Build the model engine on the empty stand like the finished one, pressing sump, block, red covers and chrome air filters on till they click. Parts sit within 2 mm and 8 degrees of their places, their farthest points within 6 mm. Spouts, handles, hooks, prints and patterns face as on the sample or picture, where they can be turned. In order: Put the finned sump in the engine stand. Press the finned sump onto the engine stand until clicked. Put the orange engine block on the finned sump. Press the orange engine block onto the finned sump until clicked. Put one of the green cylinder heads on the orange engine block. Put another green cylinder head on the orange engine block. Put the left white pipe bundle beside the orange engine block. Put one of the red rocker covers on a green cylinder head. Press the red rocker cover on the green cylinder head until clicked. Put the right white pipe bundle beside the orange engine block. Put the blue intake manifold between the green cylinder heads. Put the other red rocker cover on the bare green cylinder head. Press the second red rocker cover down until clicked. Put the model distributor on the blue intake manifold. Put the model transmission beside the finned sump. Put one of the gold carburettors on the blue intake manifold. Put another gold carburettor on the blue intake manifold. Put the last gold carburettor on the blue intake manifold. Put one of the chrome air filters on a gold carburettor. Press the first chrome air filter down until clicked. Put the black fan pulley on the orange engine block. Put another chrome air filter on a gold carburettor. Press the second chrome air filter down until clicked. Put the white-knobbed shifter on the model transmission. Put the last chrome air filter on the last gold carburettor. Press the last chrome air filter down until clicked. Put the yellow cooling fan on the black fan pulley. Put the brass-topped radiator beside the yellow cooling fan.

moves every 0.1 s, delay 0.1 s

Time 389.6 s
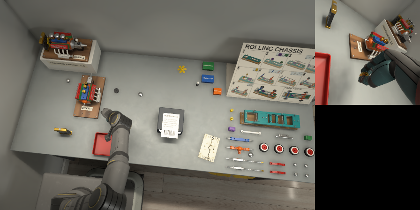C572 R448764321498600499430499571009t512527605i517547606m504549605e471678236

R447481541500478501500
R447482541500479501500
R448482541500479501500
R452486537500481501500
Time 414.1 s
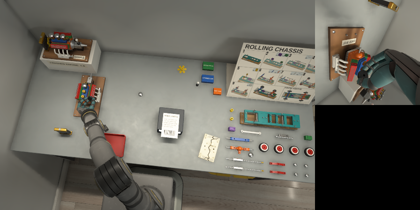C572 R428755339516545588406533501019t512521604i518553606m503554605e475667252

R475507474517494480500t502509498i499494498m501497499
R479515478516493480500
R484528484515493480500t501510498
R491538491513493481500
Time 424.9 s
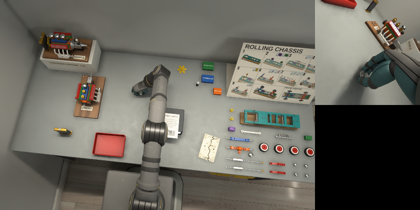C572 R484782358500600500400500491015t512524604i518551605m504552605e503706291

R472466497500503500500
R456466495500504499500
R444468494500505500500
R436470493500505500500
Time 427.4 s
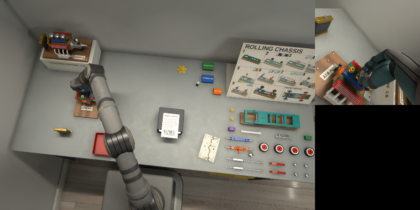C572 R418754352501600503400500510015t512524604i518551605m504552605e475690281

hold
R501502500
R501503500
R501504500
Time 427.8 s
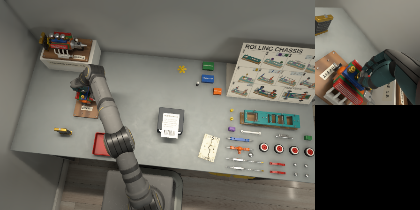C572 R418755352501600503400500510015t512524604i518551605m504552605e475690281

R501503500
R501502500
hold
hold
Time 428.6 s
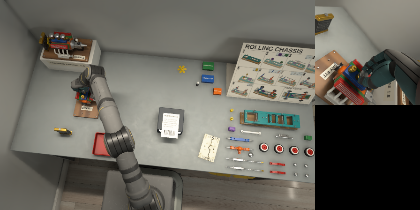C572 R418756352501600503400500510015t512524604i518551605m504552605e475690281

R501498500t500499500i500501500m500502500
R501494500t500498500i500502500m500502500
R501489500t500498500i500502500m500503500
R501484500t500494500i500507500m500506500
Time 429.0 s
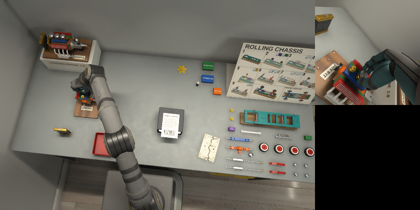C572 R418756352501600503400500510019t512522605i518553606m503554605e475690281

R501483500t501495500i500507500m500506500
R501487500t501497500
hold
hold
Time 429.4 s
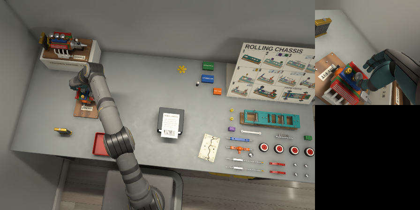C572 R418751352500600503400500510030t513517605i518560606m503560605e475689280

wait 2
Rt500506500i500494500m500495500
R501500500
R501500500499500501500i500494500m500495500
Rt500505500i500494500m500495500
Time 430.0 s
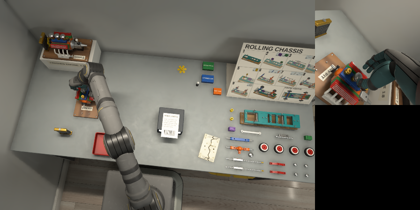C572 R418750352501600503400500510024t513521605i518557606m503557605e475689280

R501500500498500500500t500504500i500494500m500495500
Rt500504500i500494500m500495500
Rt500504500i500494500m500495500
R501500500499500500500t500505500i500494500m500495500
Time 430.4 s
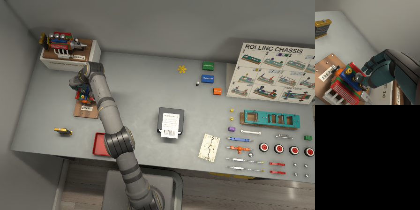C572 R418751352500600502400500510013t513526605i518550606m503552605e475690281

Rt500505500i500493500m500495500
Rt500505500m500495500
R501503501499500501500t500505500m500495500
R501506500t500505500m500496500
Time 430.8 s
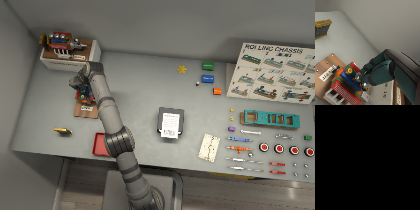C572 R418751352500600501400500510002t513530605i518544606m503547605e475690281

R501510500t500502499i499498499m500499499
R501511500t500507498i499495498m500498499
R501512500t501511496i499492497m500496498
R501514500t501510497i499493498m500497499e496504501
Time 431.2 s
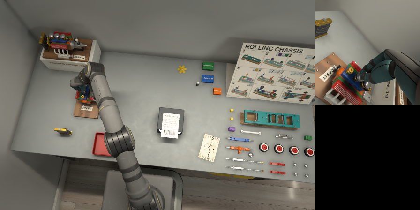C572 R418753352500600500400500510000t513534605i518542605m503542605e475691282

R501515500t501514494i499491496m500496498
hold
R500514501499500499500
Rt502514495
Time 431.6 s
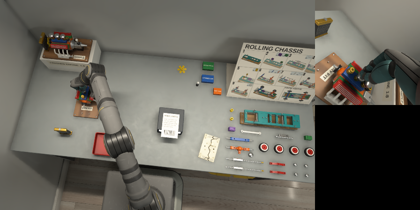C572 R419753351499600501400499510000t512535604i517540605m503539603e475691281

R500513502m501499500
R500511502
R500507502
R500502502
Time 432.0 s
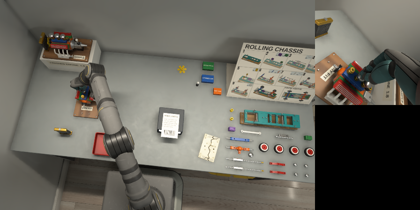C572 R419753351500600501400500510000t511534604i517539604m504539603e474691281

R500495502
R500489501
R501485501
R501484500t503513495
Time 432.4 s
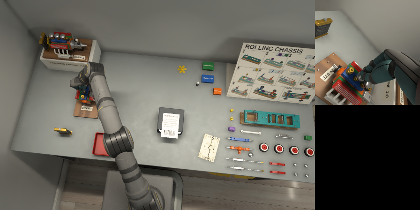C572 R418753352500600500400500510000t511535604i517539604m504540604e474691281

hold
R501495500
hold
hold
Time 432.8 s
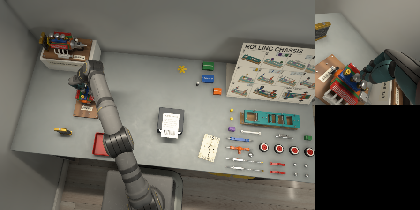C572 R418749352500600500400500510000t511535604i518539604m504540604e475691281

Rt502510497i499496499m500499500
Rt501503499i500501500m499501501
hold
hold
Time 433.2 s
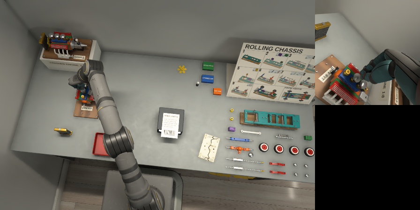C572 R418749352500600500400500510000t512535604i517542605m504541605e475690281

R501504500
R501508500
R501511500
R501512500
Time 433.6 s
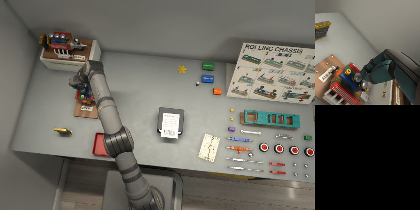C572 R418750352500600500400500510000t512535604i518542605m503541605e475691281

R501511499
R501511500
R501511500
R501514500t501505498i500496499m500499500
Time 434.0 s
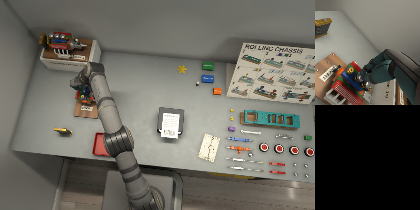C572 R418753352500600500400500510000t512535604i518542605m503540604e475691281

R501517500t502510496i500493497m501498499
R501520500t502513495i499491497m501497499
Rt502514495
Rm500498499
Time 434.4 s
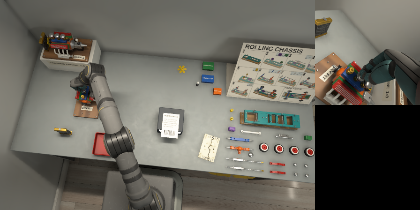C572 R418753351499600501401499510000t512535604i519540605m504539604e475691281

R501518501
R500516501
R500510501
R500503501
R500495501
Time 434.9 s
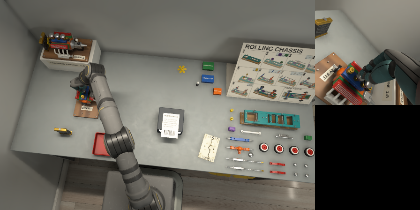C572 R418753351500600501400499510000t512536604i518541605m504540604e475692282

R500488501
R501484501t502511496
R501484500
R502490500t502510496i499493497m500498499
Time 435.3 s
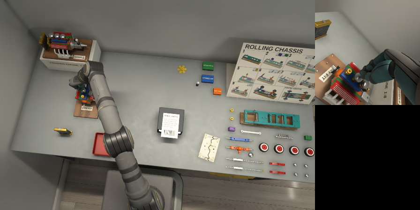C572 R418750352500600500400500510000t512536604i518540605m504540604e475691281

R501495500
Rt502509497i498494498
Rt502509497
hold
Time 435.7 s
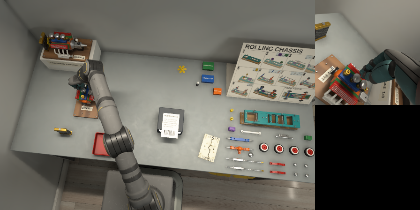C572 R418749352500600500400500510000t512536604i518541605m503540604e475691281

Rt502509497
Rt502502499i501499499m500501500
Rt501502499i501500500
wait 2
R506499500500501500500t501500500i501503501m500503501
R513499501500503500500t501491500i502514502m500511501
R529501504500507500500t501484500i501518501m500513500
R544504506500510500500t500484500i500518500m500516500
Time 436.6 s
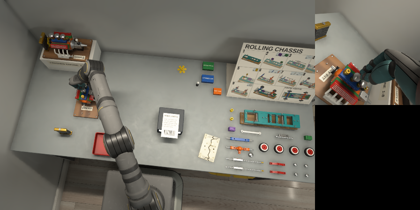C572 R420749352500600500401500511000t512533604i519543606m503545605e475690281

R558507508500513500500t500489500
R566509508500515500500t500495500
R570510509500516500500i499502499m500502500e524483491
R572511509500516500500e522487493
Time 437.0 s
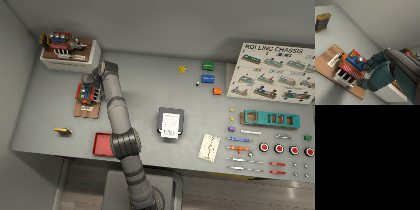C572 R435750354500600500403500523029t512518604i519560606m503560605e482684278

R572511509500516500500t501501500
R572511509500516500500i500499500
R572511509500517500500
R572511509500517500500
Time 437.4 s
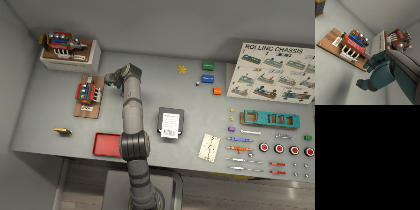C572 R458754357500600500409500541030t512518604i518561605m503560605e490680276

R572511509500517500500
R572512510500516500500
R572511510500516500500
R572511510500516499500
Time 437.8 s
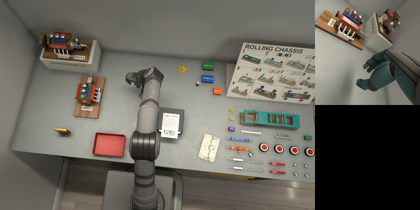C572 R481758360500600500418499557029t513519604i518560605m503560605e497680277

R571511509500516499500
R571512509500517500500
R572511509500517500500
R572511509500517500500e521519509
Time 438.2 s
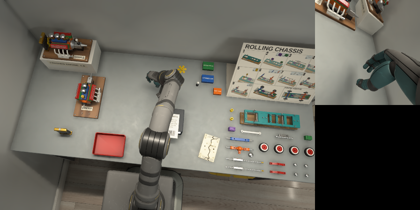C572 R504761364500600500429500571029t513519604i518560605m503560605e505683279

R572511509500516500500
R571511510500516500500
R572511510500516499500
R571511509500516499500
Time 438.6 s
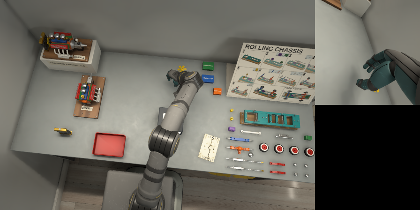C572 R527765367499600500444500583029t513519604i518560605m503560605e513690282

R567512509500516499500
R561513508501515500500
R548513506501511500500
R533511504501508500500
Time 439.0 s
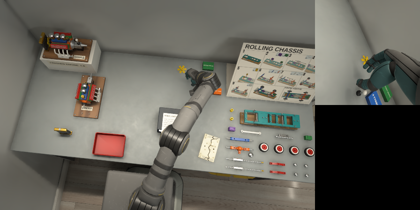C572 R547768370500600499457501590029t513519604i518560605m503560605e522702284

R517508502
hold
hold
hold
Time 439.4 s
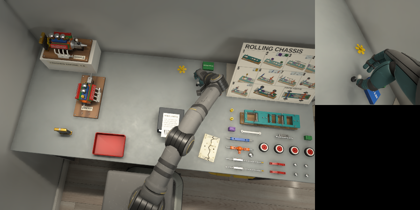C572 R557772371500600500466500594029t513519604i518560605m503560605e526709285

hold
R501504500
R501510500
R501520500
R500526500
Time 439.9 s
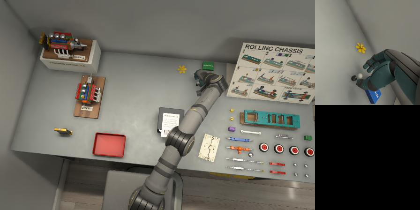C572 R558774371500600500466500594029t513519604i518560605m503560605e526710285

R500527500
R500522500
R500514500
R500507500
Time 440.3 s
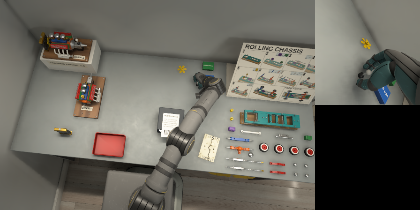C572 R558782371500600500466500594029t513519604i518560605m503560605e527714285

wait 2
Rt500502500i500497500m500498500
Rt500504500i500495500m500495500
hold
Rt500504500i500495500m500495500
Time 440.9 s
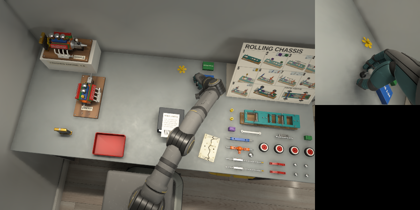C572 R558783371500600500466500594025t513520604i518558605m503558605e527715285

Rt500503500i500495500m500495500
Rt500503500i500495500m500495500
Rt500503500i500494500m500495500
Rt500503500i500494500m500495500
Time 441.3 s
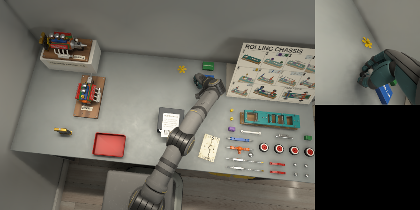C572 R558783371500600500466500594016t513524604i518552606m503552605e527715285

Rt500504500i500494500m500495500
Rt500504500i500493500m500495500
Rt500499500i500498499m500495500
Rt500503499i499496498m500499499
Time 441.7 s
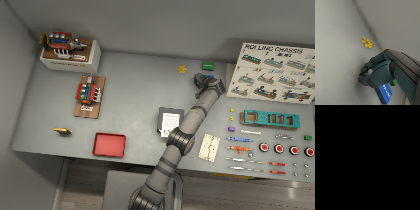C572 R558783371500600500466500594008t513526605i518547606m503547606e527715285

Rt500508498i499495498m500499499
Rt501512497i499494498
Rm500498499
Ri499493497m500497498
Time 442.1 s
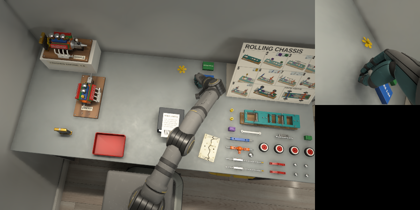C572 R558783371500600500466500594007t512527604i518546606m503546605e527715285

Rm501496498
Rt502510497
hold
hold
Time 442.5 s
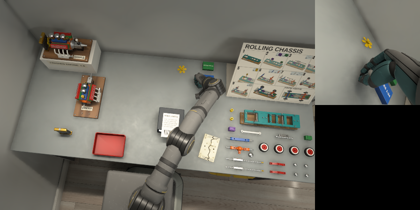C572 R558783371500600500466500594006t512527604i517545605m504546605e527715285

R497496500
R492492500
R479487501
R464485501
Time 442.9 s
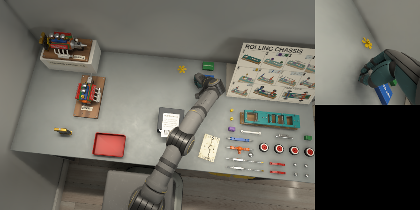C572 R557783371500600500466500594006t513527604i517546605m504546605e527714285

R447484501500499500500e468457501
R434486501
R428488501
R426489501500499501500
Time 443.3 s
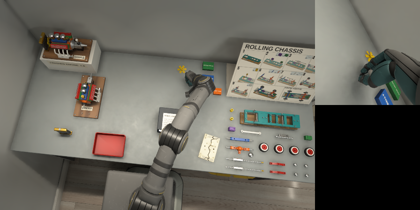C572 R543778372500600501465499594006t513527604i517546605m504546605e518701286

R425489501
R425489501500498501500
R425489501
R425489501
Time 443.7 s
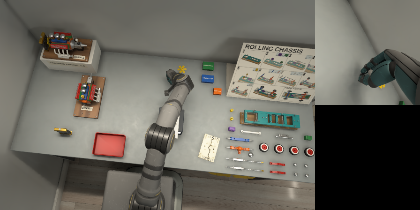C572 R519774372499600501464499593006t513527604i517546605m504546605e507691284

R425489501499498501500
R425489501
R425489501e461493494
R425489501500499500500e460496494
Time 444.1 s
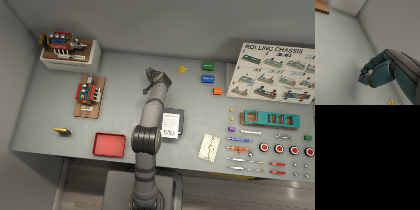C572 R494771372499600500462499593006t513527604i517546605m504546605e496686282

R426489501e459499493
R426489501501499500500e461502493
R426488501501499501500e460505493
R425489501e461509494
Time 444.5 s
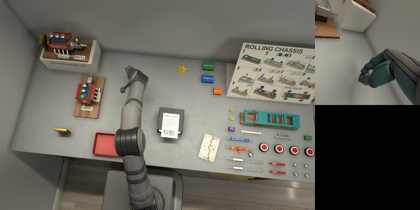C572 R470767373499600500462499592006t513527604i517546605m504546605e483685280

R425489501500498501500i500494498
R426489501
R426489501
R429491501
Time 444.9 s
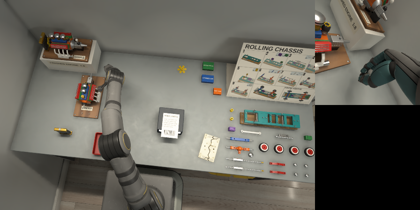C572 R449765373498600500460499592006t513527604i518546606m504546605e471689278

R438496501
R450502501501499501500
R468506500
R483507500
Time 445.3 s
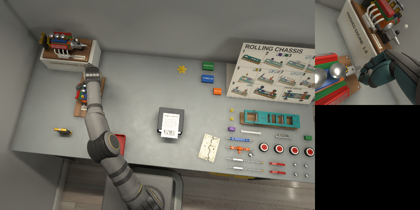C572 R425762373498600500460499592006t513528604i518546606m504546605e461697278

hold
hold
hold
R501500500
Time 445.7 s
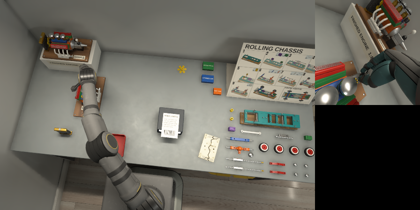C572 R420764373498600501459498591006t513528604i518546606m504546605e460700278

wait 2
R502500500500500501500
R502500499501500502500
R502501500
R502503500
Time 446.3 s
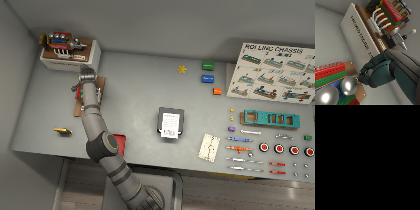C572 R420765373496600501459497591006t513528604i518546606m504546605e460700278

R501505500
R501506500
R501506500
R501506500
